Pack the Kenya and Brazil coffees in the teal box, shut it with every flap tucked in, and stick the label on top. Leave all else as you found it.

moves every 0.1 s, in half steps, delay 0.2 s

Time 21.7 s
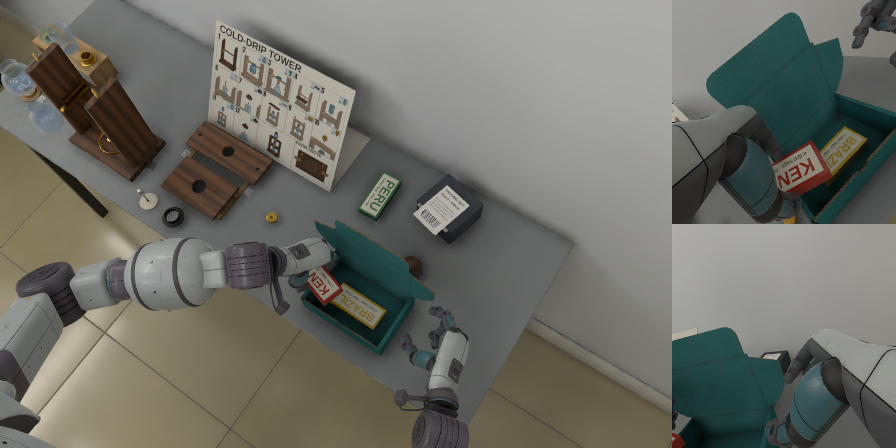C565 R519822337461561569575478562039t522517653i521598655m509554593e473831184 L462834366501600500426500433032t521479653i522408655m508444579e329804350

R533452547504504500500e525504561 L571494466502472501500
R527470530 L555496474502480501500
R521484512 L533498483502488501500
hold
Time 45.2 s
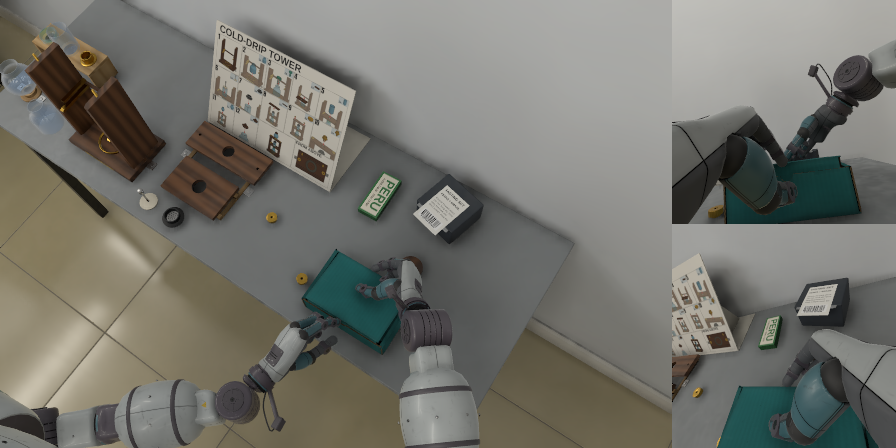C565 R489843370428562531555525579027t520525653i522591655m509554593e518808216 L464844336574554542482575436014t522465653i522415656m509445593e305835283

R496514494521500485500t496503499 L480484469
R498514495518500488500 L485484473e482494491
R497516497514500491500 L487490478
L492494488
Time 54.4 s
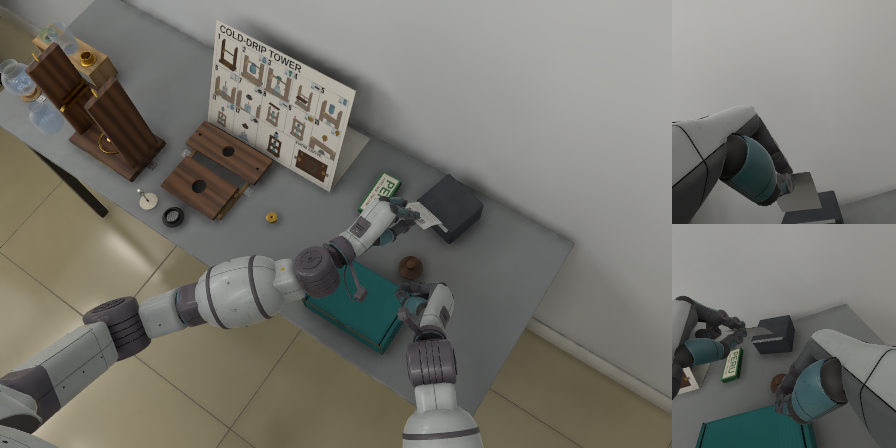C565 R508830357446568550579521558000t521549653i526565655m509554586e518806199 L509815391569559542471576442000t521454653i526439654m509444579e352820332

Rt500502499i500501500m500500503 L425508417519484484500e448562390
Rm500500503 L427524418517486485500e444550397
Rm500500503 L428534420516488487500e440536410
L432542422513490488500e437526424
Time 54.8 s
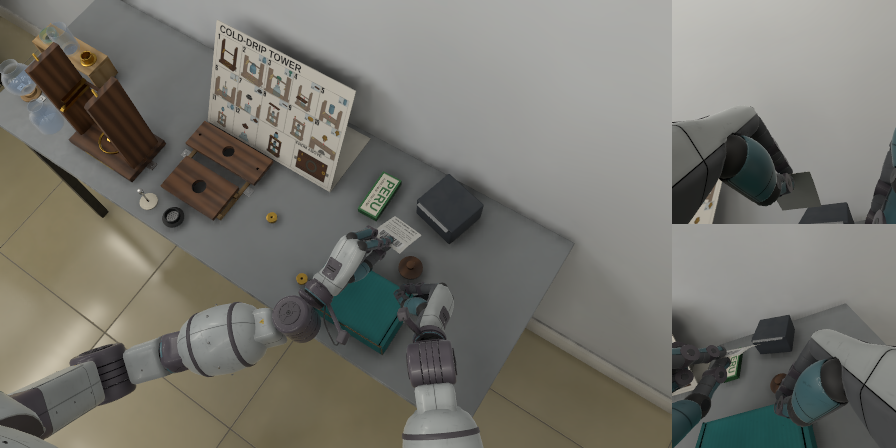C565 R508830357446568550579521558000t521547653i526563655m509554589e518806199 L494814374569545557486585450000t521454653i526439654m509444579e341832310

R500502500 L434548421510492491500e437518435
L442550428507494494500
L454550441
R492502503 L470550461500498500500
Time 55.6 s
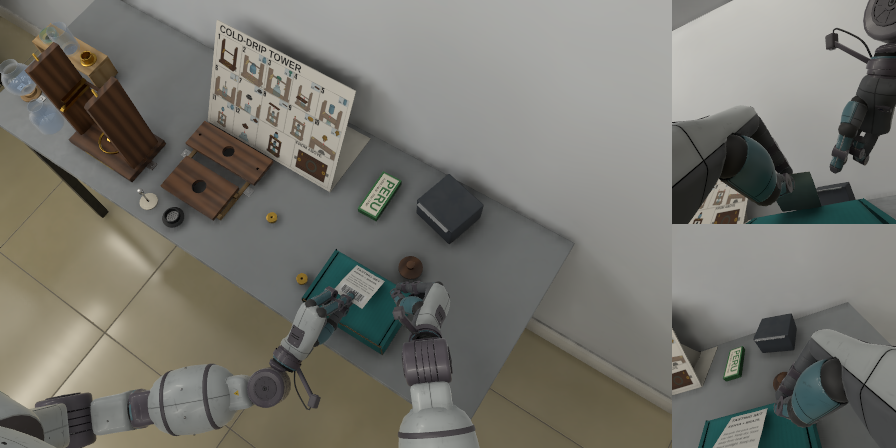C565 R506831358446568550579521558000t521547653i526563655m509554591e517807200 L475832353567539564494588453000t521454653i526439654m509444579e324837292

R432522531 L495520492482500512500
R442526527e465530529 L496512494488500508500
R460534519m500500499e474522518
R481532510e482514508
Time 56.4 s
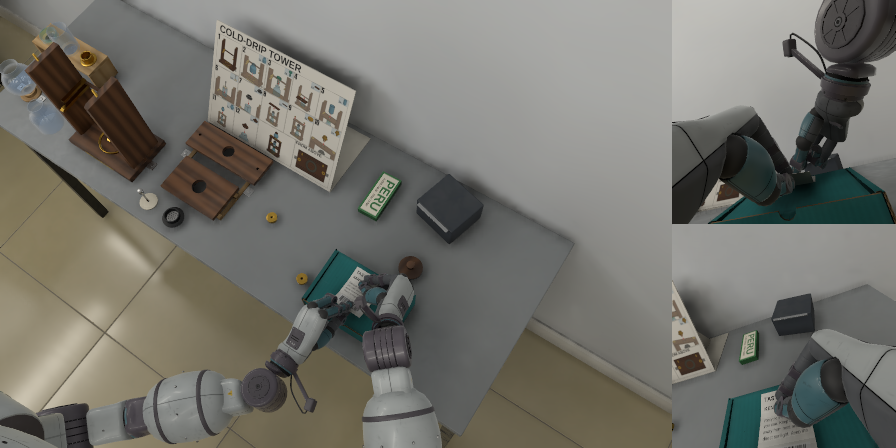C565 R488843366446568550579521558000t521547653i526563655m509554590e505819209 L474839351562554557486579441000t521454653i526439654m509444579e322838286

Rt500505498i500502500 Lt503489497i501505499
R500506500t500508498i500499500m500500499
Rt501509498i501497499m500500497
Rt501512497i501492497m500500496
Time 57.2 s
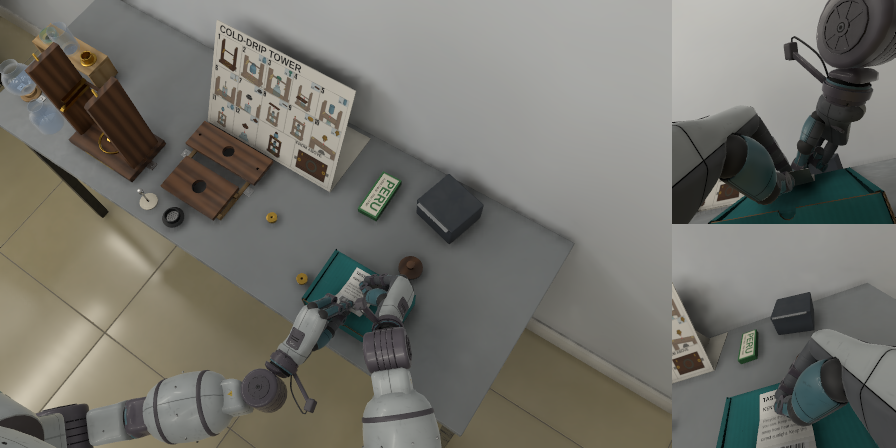C565 R489843366446567550579520558000t521549653i526563654m509554585e505819209 L474838351562554557486579441000t522453653i525436655m509444579e322838286

Ri500492497m500500496 L502494507t500501500i500498500
R497518501m500501497 L502494507i499493502
L502494507t500504499i499490500m500500501
Rm500501498 L502494507t500509499i498481499m500501506
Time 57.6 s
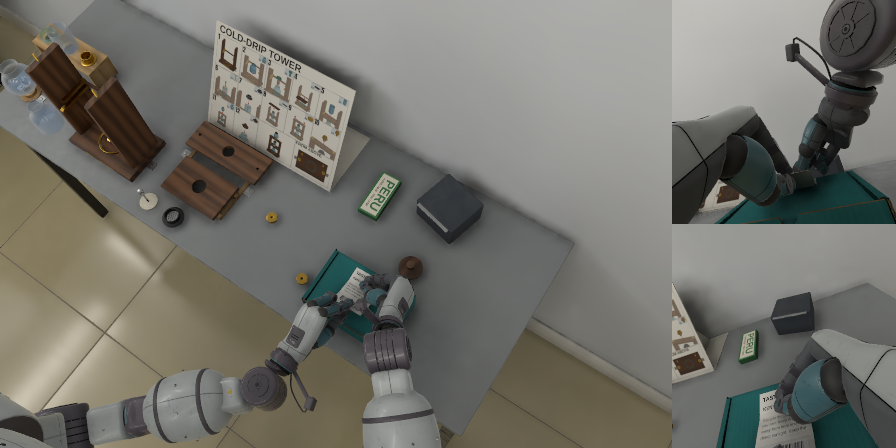C565 R489843366446567551579520558000t521549653i526563654m509554580e505819209 L474837352562554557486579441000t522456653i526438654m509444579e323838287

R498518499m500501499 L500496504t498511500i498487500m500502509
Lt499509500i499493500m500503506
L500498500t499506500m500502505
Lt499503500m500501504
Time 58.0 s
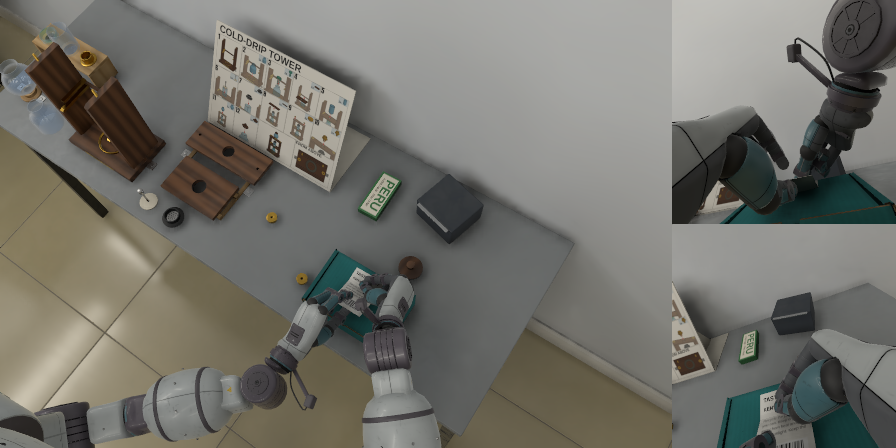C565 R489843367446567551579520558000t521549654i526563654m509556579e505819209 L474836352562554557486579441012t522466653i524421655m509446586e323838287

L499498497t499501500m500500503
Lt500499500m500500503
L499498497t500497500m500499502
L499498497t500496500m500499502
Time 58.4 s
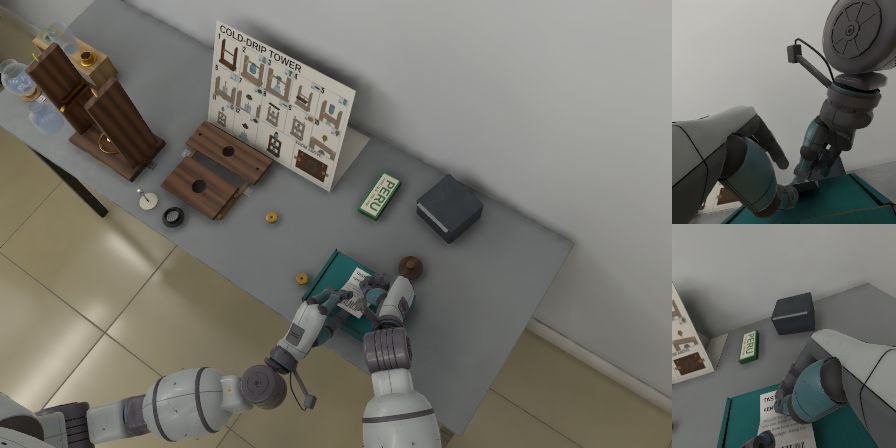C565 R489843367446567550579520558000t521549654i526563654m509556579e505819209 L474836352562553557486580441014t521469653i524423655m509447590e323838287

L498498495t500496500m500499502
Lt500496500
L498500495t500496500m500499501
L498500495
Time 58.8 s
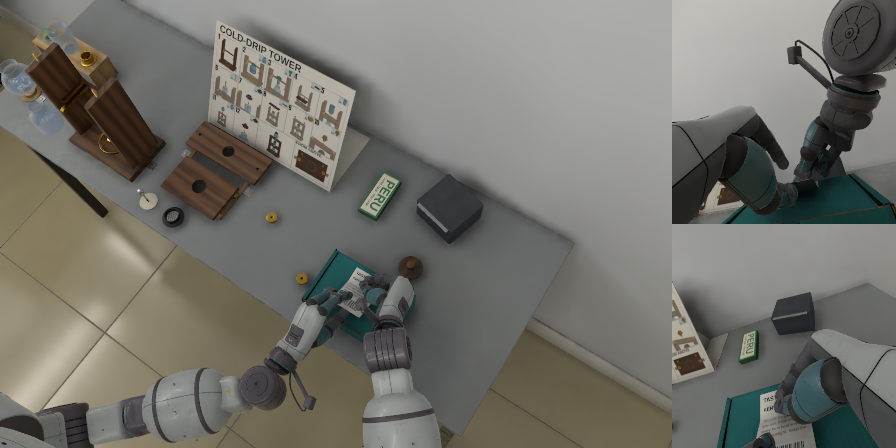C565 R489843367446567550579520558000t521549654i526563654m509556579e505819209 L474836352562553557486580441011t521466653i524423655m509446593e322838286

L498498495e494498504
L496496494t501498499
L495496492
L493496491
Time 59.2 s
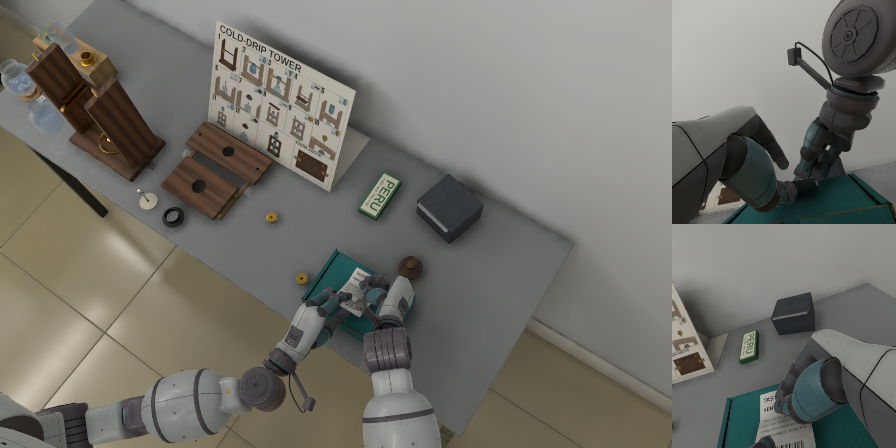C565 R489843367446567550579520558000t521549654i526563654m509556579e505819209 L473835351562553557486580441010t521464654i524423655m509446593e322838287

L495494492
hold
hold
hold
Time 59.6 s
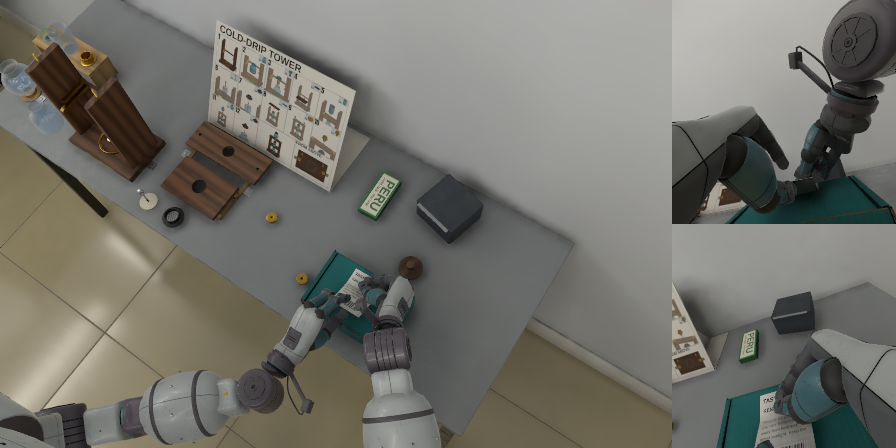C565 R488843366445567550579520558000t521548654i526562654m509556579e505819209 L472834349562553557486580441008t521463653i524423655m509446593e321838286

hold
Lt500499500
hold
L503504503
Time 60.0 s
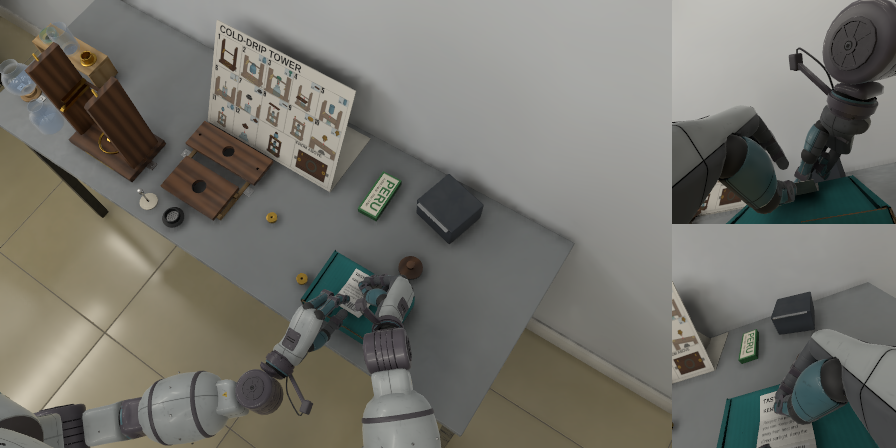C565 R488843366445567550579520558000t521548654i526562654m509556579e505819209 L472834349562553557486580441008t521463653i524423655m509446593e321838286

L502504505
hold
L501502503
hold
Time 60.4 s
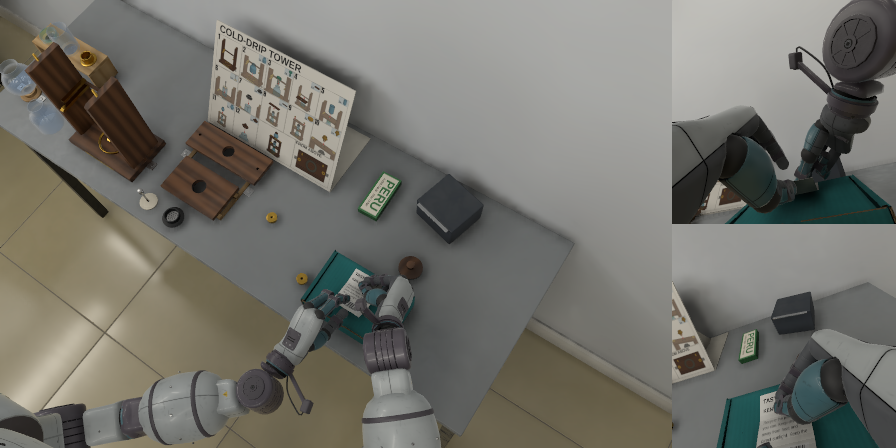C565 R488843366445567550579520558000t521548654i526562654m509556579e505819209 L472835350562553557486580441007t522462653i524423655m509446593e321838286

L500502500
R499512502 L492500493
R500506500 L483498483
R499498497 L472492474
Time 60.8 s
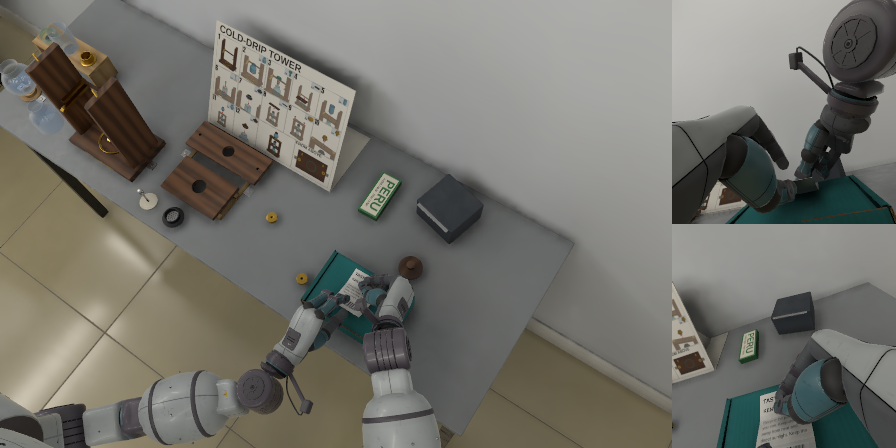C565 R488843366445567550579521558000t521548654i526562654m509556579e505819209 L472834349562553557486579441007t522462653i524423655m509446593e320838286

R494490493 L462484470e458494486
R488488480 L448474467e447488488
R480490469 L438468467
R477502465 L430466475
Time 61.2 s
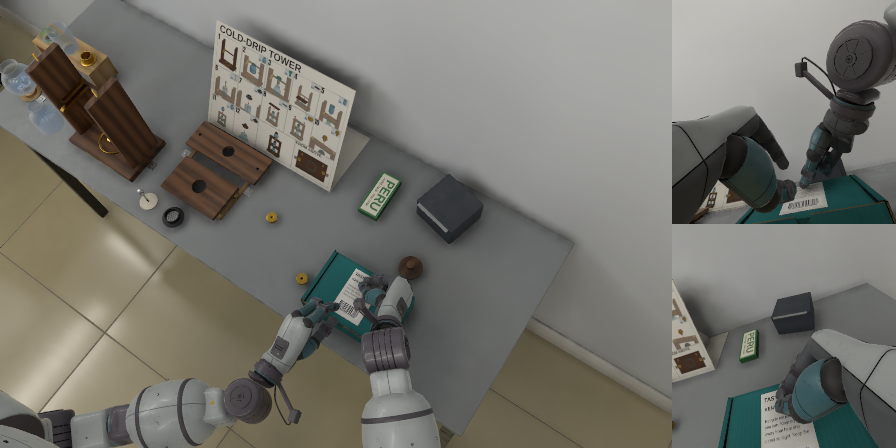C565 R487841365446568550579521558000t520550653i525564655m509556579e505819207 L464831343562554557486579441007t522462653i524423655m509446593e312836283

R477512470 L427468489
R488518482 L427472506e427472510
R496520494 L431476518
Rt502508498i501493498m500500498 L444482521
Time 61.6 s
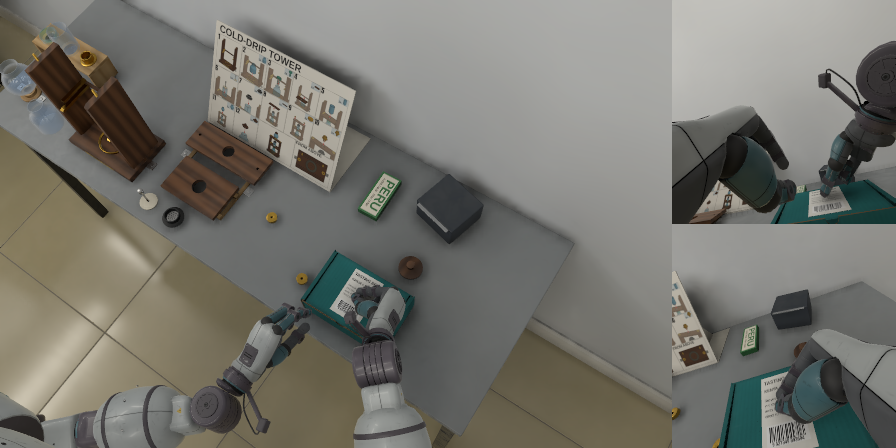C565 R483843358446568550579520558000t520550653i525564655m509556579e503820202 L448824340562554557486579441007t522462653i524423655m509446593e297832281

Rt502506498i501496499m500500501 L462490515
Rt502510497i501492498m500499502 L483498506
Rt502510497i501493498 L497498503
R496500499
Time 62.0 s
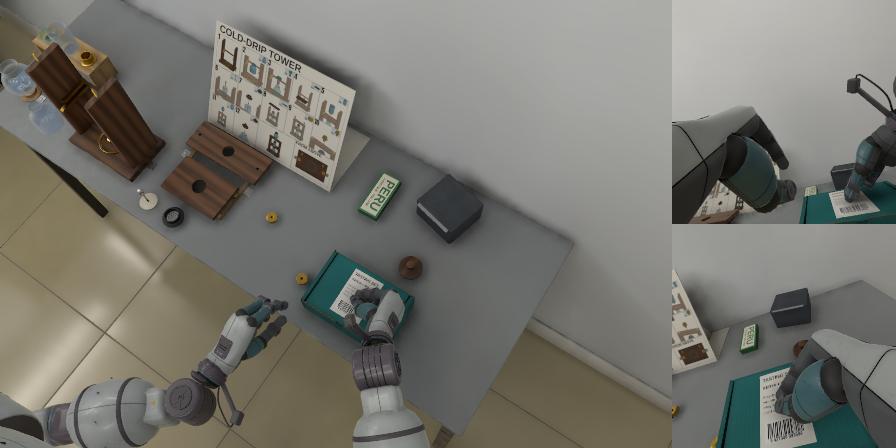C565 R483843358446568550579520558000t520549654i526563655m509556579e502820201 L440821343562554557486579441007t522462653i524423655m509446593e288827283

R494492493t501502500i500502501m500499504
R486488482m500499507e504494484
R479488470m500500509
R477500465m500500507
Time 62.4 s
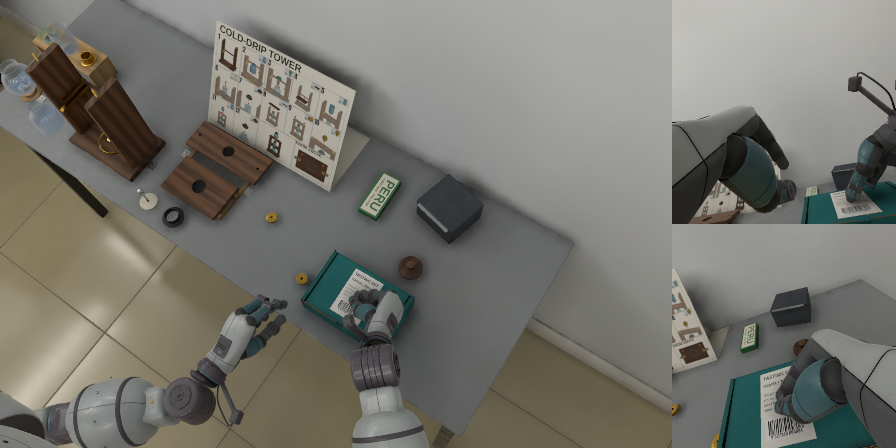C565 R482842357446568550579521558000t520548654i525564655m509554584e503819200 L440821343562554557486579441007t522462653i524423655m509446593e288827283

R480512469t501503499m500500505
R489516483m500500503
R496518494 L499502502
R500514500m500500501
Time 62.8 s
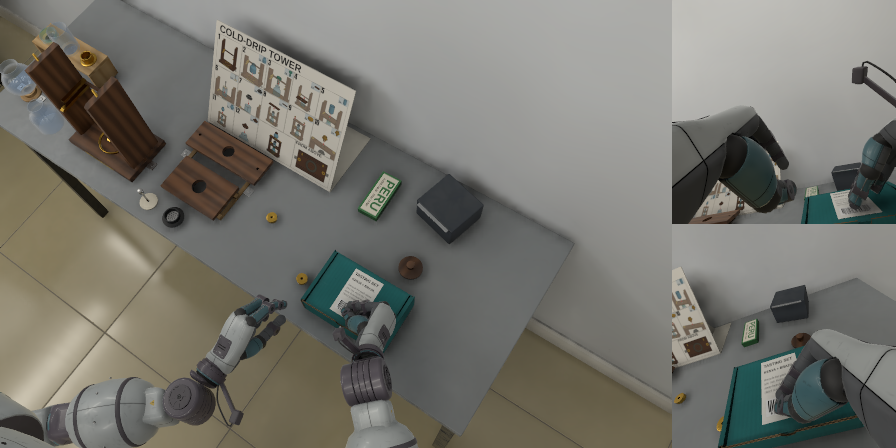C565 R478843351446568550579520558000t520548654i526564655m509554591e501819194 L440821343562554557486579441007t522462653i524423655m509446593e288827283

Ri499501500m500500501 L500502500
hold
hold
hold
hold
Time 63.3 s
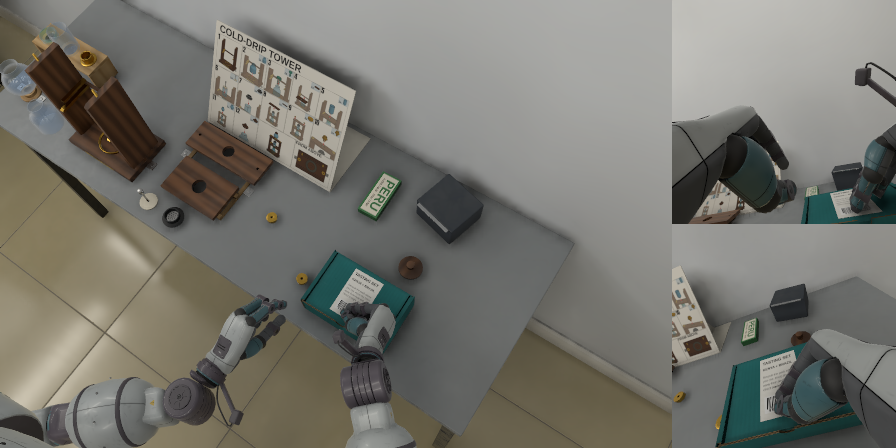C565 R478844351446567550579520558000t520547654i525563655m509554593e501819194 L440821343562554557486579441007t522462653i524423655m509446593e288827283

hold
L500498500
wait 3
R501490498t501501499i499505501 L497496501t500505500i499495500
R502470494t501489500i498516502 L494492504t500508500i499491500
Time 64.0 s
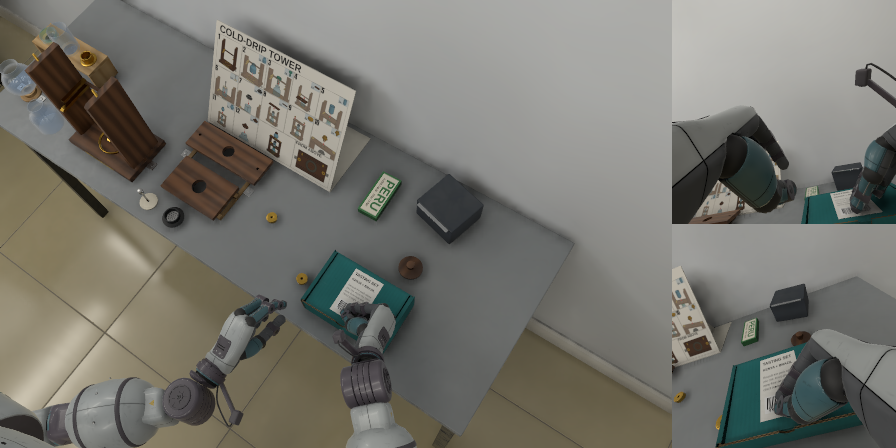C565 R478844351446567550579520558000t520547654i525563655m509554593e501820194 L440821343562554557486579441007t522462653i524423655m509446593e288827283

R515448482t502481500i497527502 L492486505t500511500i498488500
R532438463t501473500i497531501e544460470 L489484506t500512500i498488500
R544436446t500478499i497523499e555446453 L486482508t500512500i499489500
R551438440t500487499i499514497e557436443 L488480508t500510500i499491500
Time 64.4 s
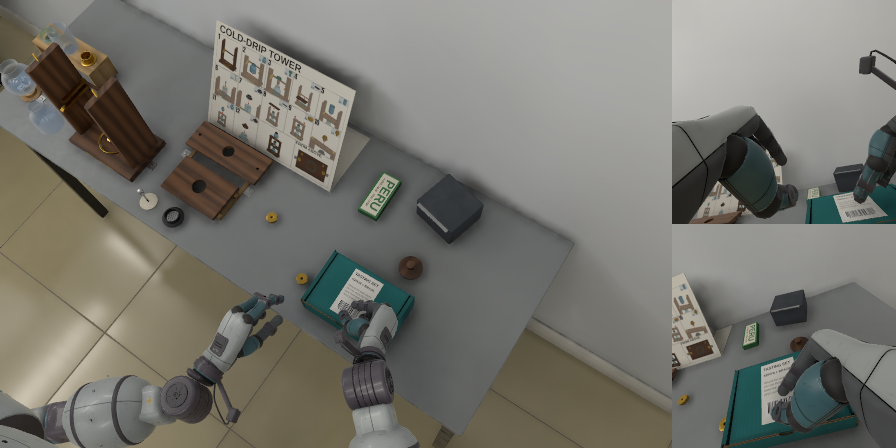C565 R481834347446568550579520558019t522531654i523585657m509554593e505815191 L438818344562554557486579441024t521472653i522411655m509445593e286826284

R549444440t500495499i499506498e551434440 L488482508
R544446446e546434443 L488484508
R534462457e535446455 L491490507
R524474473e524460471 L494492504
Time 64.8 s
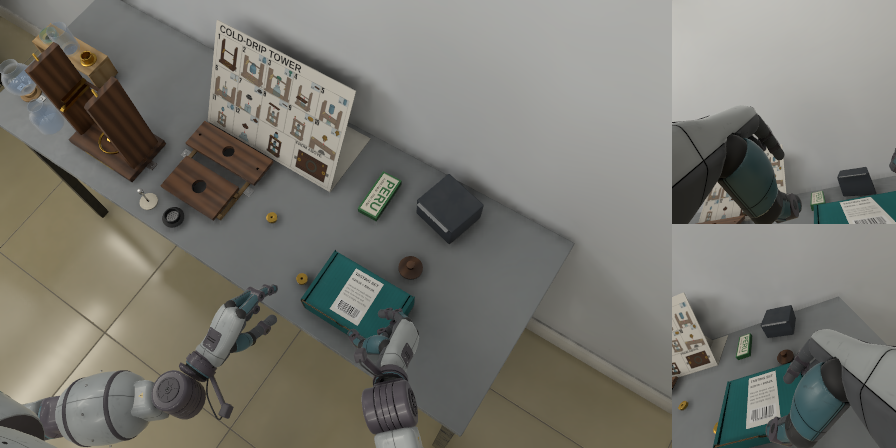C565 R491822334446568550579520558038t521518653i521598655m509554593e516802178 L435815346562554557486579441037t521482653i521402655m509445593e284825286

R511488487
hold
R502500501 L500500500
hold
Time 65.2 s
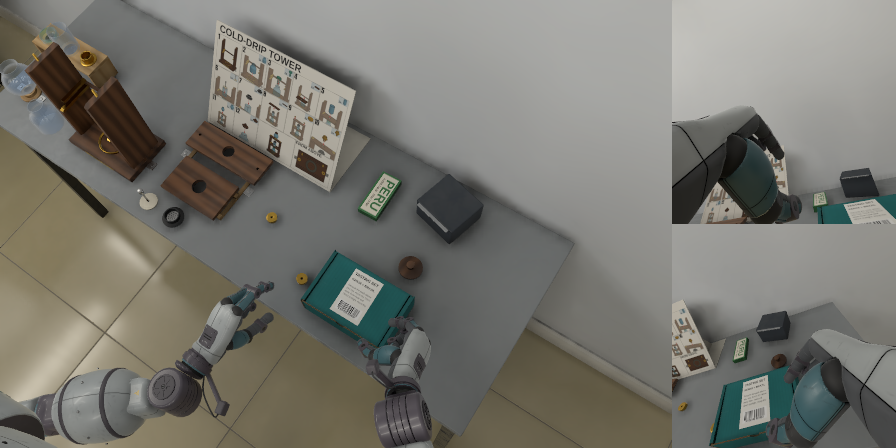C565 R494818330446568550579520558038t521518653i521598655m509554593e519797174 L434813346562554557486579441038t521482653i521402655m509445593e283824287

hold
hold
hold
hold
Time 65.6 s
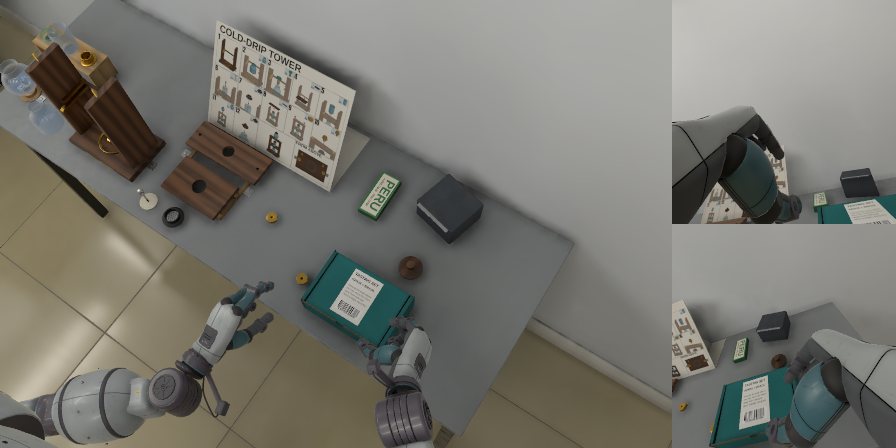C565 R494818331446568550579520558038t521518653i521598655m509554593e519797175 L434813346562554557486579441038t521482653i521402655m509445593e283824287

hold
hold
hold
hold
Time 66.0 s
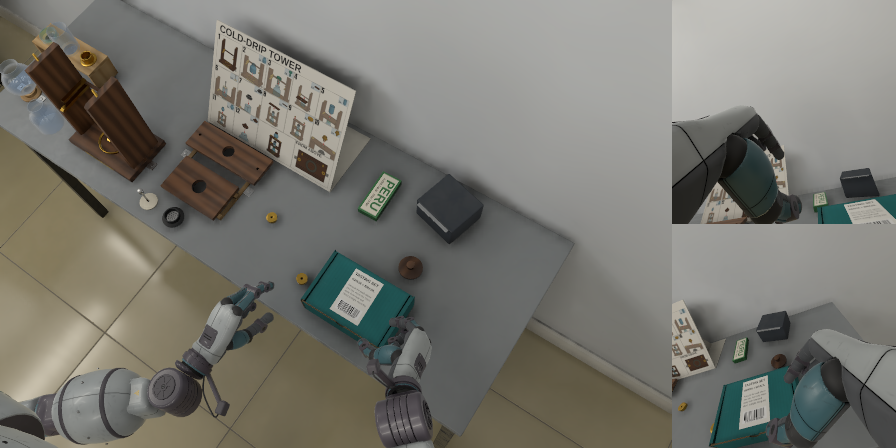C565 R494818331446568550579520558038t521518653i521598655m509554593e519797175 L434813346562554557486579441038t521482653i521402655m509445593e283824287

done
